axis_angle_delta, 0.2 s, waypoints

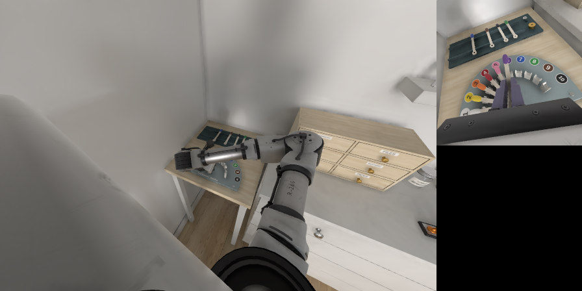R 600 326 878, 73 1 -68, 1 -100 0, 9. Camera 237 47 1418, 59 41 -70, 57 -82 0

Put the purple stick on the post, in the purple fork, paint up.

position: 0.0 0.0 -0.5; gripper: 0.0
